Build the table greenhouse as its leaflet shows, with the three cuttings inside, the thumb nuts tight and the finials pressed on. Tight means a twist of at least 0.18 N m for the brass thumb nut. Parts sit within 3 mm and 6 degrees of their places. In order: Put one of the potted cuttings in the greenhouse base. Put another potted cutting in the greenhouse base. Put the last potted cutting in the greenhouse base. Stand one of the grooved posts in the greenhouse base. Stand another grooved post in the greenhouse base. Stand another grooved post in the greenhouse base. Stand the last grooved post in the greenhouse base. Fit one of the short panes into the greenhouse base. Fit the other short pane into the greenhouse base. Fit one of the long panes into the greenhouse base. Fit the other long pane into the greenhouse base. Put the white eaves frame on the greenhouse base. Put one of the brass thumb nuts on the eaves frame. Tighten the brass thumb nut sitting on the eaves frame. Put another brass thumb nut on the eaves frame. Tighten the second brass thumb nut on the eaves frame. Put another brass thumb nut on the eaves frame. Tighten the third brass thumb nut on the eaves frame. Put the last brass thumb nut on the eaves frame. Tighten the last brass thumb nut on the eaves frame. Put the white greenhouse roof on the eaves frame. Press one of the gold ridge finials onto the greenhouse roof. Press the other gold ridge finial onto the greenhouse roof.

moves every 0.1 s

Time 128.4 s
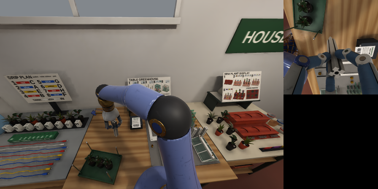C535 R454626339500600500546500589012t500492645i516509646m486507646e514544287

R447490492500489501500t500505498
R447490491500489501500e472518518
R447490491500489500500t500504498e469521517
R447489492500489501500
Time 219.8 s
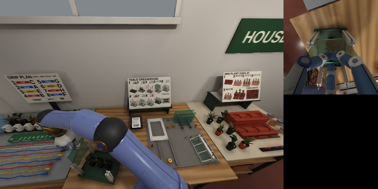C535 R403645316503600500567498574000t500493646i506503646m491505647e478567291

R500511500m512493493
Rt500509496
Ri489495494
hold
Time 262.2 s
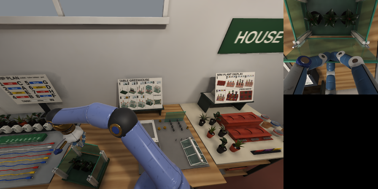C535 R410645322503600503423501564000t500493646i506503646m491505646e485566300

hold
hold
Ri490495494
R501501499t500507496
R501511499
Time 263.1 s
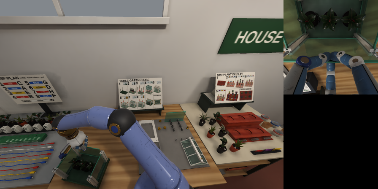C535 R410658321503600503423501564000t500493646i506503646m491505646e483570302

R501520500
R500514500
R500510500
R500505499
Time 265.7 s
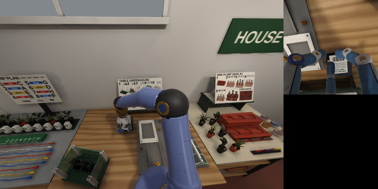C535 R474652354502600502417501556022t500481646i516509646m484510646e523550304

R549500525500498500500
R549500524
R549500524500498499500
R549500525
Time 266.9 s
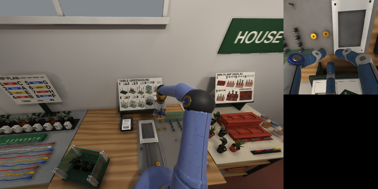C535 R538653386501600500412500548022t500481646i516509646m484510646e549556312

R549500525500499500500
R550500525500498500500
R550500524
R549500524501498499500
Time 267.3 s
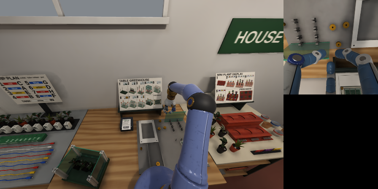C535 R556652395500600500412500547022t500481646i516509646m484510646e557564318

R548500524501498500500e521527516
R546500523500498500500e520530517
R542500521e515531517
R533500516501499499500
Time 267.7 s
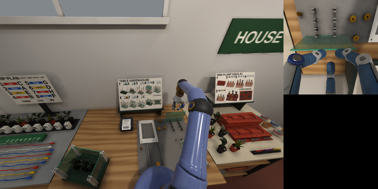C535 R578653406500600499410500544022t500481646i516509646m484510646e565577326

R522501511
R511500506
hold
hold
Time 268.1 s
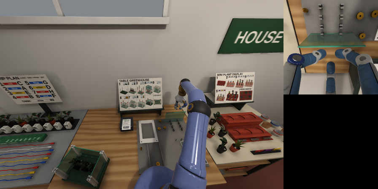C535 R582653409500600500410500543022t500481646i516509646m484510646e567583329

R500499500
hold
R500502500
R498511500500499500500
R497521499
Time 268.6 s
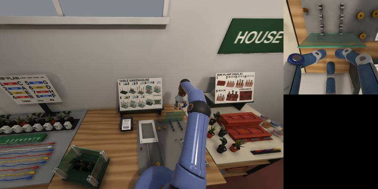C535 R582655409500600500410500543022t500481646i516509646m484510646e567583329

R497527499500499500500
R498528500500499500500
R499525500
R500520500
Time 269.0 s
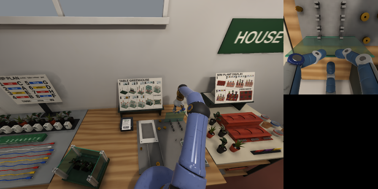C535 R581666408500600500409500542022t500481646i516509646m484510646e568586330

R501511499
R500503500
hold
hold
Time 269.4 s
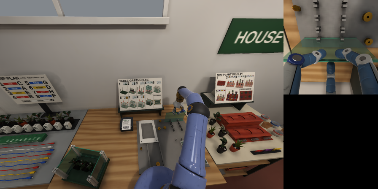C535 R581669408500600500409500542022t500481646i516509646m484510646e568586330

Rt500503500i498499500m501499500
Rt500505500i496498500m503498500
hold
Rt500505500i496498500m504498500
Rt500505500i496497500m504498500
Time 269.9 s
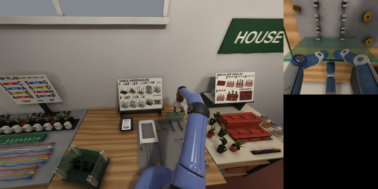C535 R581669408500600500409500542013t500486647i513507647m487508646e568586330

Rt500505500i496497500m504498500
Rt500505500i496497500m504498500
Rt500505500i495498500m504498500
Rt500505500i495498500m499500500
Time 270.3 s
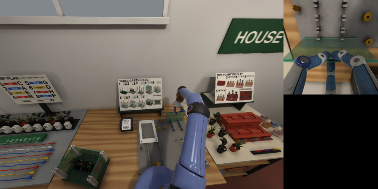C535 R581669408500600500409500542004t500491647i508504647m490506647e568586330

Rt500503499m501499499
Rt500505497i493496496m507495496
Rt500510494i488493491m514492492
Rt500513492i484491488m518490489
hold
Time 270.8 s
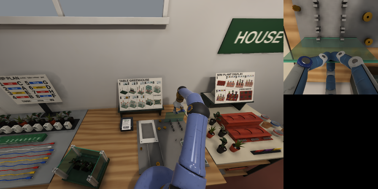C535 R581669408500600500409500542000t500493646i506503646m491506646e568586330

Rm517490489
Ri485491489
Rt500512493
R500497500
R500486500
R500473499
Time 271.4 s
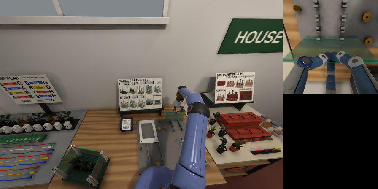C535 R581667408500600500409500542000t500494646i506503646m491506646e568586330

R499459499
R494452498
R478461494
R461474490500501500500
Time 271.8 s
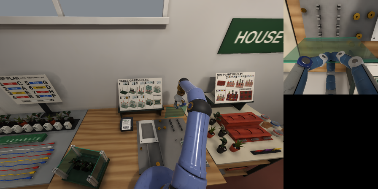C535 R577649407500600501409500542000t500494646i506503646m491506646e565578327

R451484487500502500500
R449489486500502500500
R449492485499502501500
R448492485499502501500
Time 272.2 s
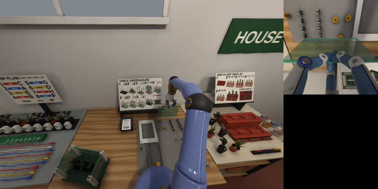C535 R556644401501600501410500545000t500494646i506503646m491506646e556566321

R448491486500502500500
R448491486500502500500
R448492486
R448492485500502501500e483491493
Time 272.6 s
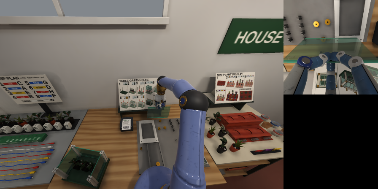C535 R533641395501600501412500547000t500494646i506503646m491506646e547559316

R448491484
R449491483500502500500
R450492481499502500500
R451492479499502501500
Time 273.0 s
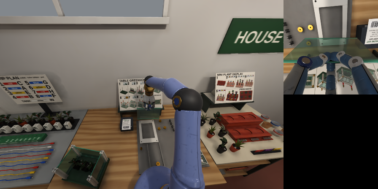C535 R514638389501600501413500549000t500494646i506503646m491506646e539555313

R452491478500502501500
R452491476
R452492474500501500500
R454492473500502500500
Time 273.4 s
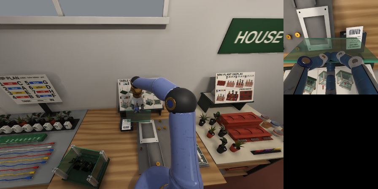C535 R490634377501600501414500552000t500494646i506503646m491506646e531552308

R455491471500502500500
R456491469500502500500
R457492468500502501500
R458492467500502501500
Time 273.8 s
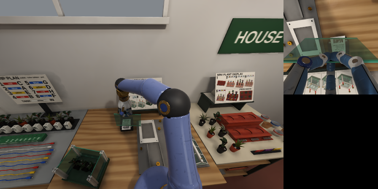C535 R471630364501600502416500555000t500494646i506503646m491506646e523550303

R459492465
R460492463500501500500
R462492462500502500500
R463492462
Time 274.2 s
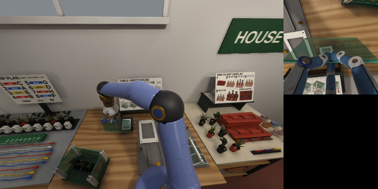C535 R454627348502600502418500557000t500494646i506503646m491506646e517549299

R464492461499502501500
R465492459
R465492459500502500500
R465492459
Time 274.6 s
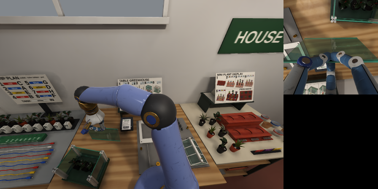C535 R438624331502600502419500559000t500494646i506503646m491506646e510549295

R466493458500502500500
R466492459e482505496
R466492459500502501500e480507497
R466493459
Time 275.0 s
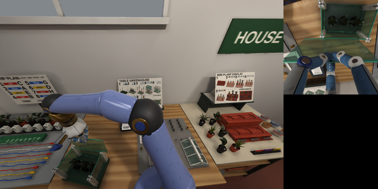C535 R423621313502600503421500561000t500494646i506503646m491506646e501551293

R466493458500501501500
R466493458500502501500
R469499462
R474505468500501500500
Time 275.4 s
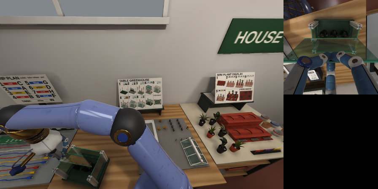C535 R409619295502600503422500563000t500494646i506503646m491506646e489556288

R484513480
R494517492
R499511499
R500503500
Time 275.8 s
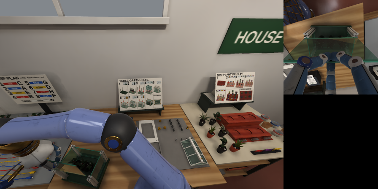C535 R404624289502600503423500563000t500494646i506503646m491506646e485559287

hold
hold
R500504501499501500500
R500508500
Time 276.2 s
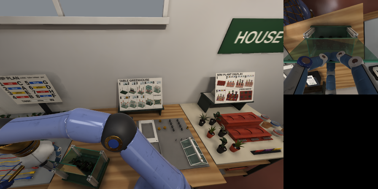C535 R404625289502600502423500564000t500494646i506503646m491506646e485559287

R500510500500501499500
R500509500500501499500
R500507500
R501505500
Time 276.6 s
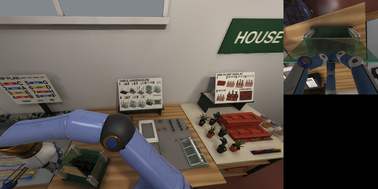C535 R404629289503600502424501565000t500494646i506503646m491506646e484560288

R501505500
R500505500
R500504500
R500504500
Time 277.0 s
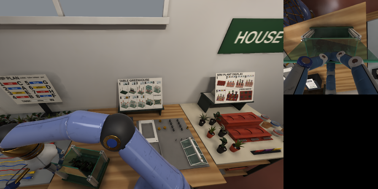C535 R404631289503600502424501565000t500494646i506503646m491506646e484560288

R500505500
R500505500
hold
hold
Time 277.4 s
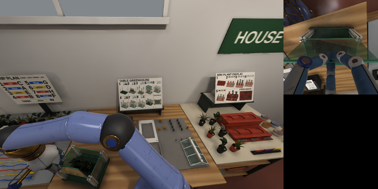C535 R404633289503600502424501565000t500494646i506503646m491506646e483561288

hold
R501505500t500511494i486492491m515491491
R501511500i487493492m514491492
R501518500t500510495i488493492m513492492
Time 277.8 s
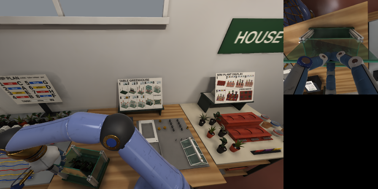C535 R405637289503600502424501565000t500494646i506503646m491506646e483561289

R501523500t500509495
R500523500i489494493m513492493
R500519500m512493493
R500511500
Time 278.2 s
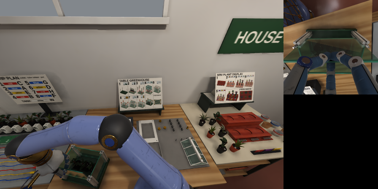C535 R405646289503600502424501565000t500493646i506503646m491506647e482563290

Rt500509495
hold
hold
R501511500
R501523500
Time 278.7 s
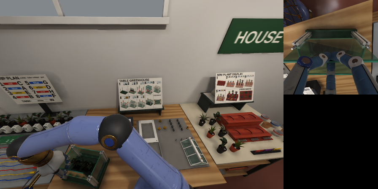C535 R405648290503600502424501565000t500493646i506503646m491506647e481563290

R500530500
R499530500
R500526500
R500520500
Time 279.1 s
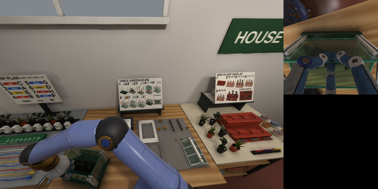C535 R405661290503600502424501565000t500493646i506503646m491506647e478567291

R501515500i490494493
R501510500
R501505500
R500501500
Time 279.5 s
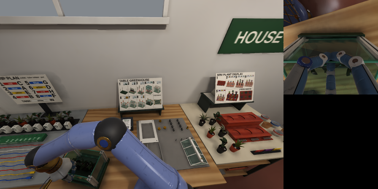C535 R405666289503600502424501565000t500493646i506503646m491506646e477569292

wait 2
Rt500504498i495497497m506496497
R500499500t500501500i500500501m501500500
Rt500499500i501501500m499501500
R500498500t500499500i501501500m499501500
R500492500t500498499i502501499m499501499
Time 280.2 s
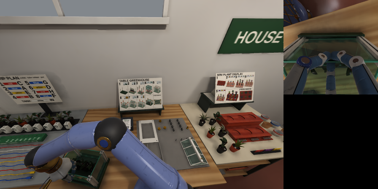C535 R405665289503600502424501565004t500492647i508504647m489507647e477569292

R500486500t500497499i502501499m498501499
R501483500t500491500i506504500m494503500e506495502
R502485501500501500500t500492500m495502500
R501492501m498501500
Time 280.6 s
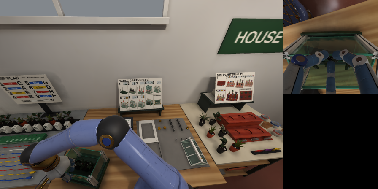C535 R405659290503600502424501565015t500484646i512507646m485509647e479567292

hold
Ri501501500
hold
Ri501500500
Rt500491503i509505503m492504503
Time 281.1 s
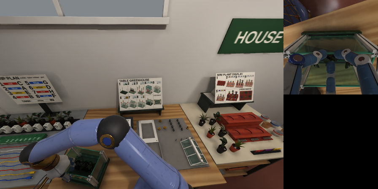C535 R405659290503600502424501565019t500482646i515509647m485509646e479566292

Rt500473506i527515506m474515506
Rt500452504i545526503m456525503
Rt500446498i547527498m453527498
Rt500463495i534520494m466520494
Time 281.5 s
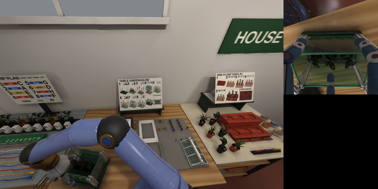C535 R405659290503600502424501565123t500430650i560535651m440534651e479566292

Rt500480495
Rt500492497
hold
hold
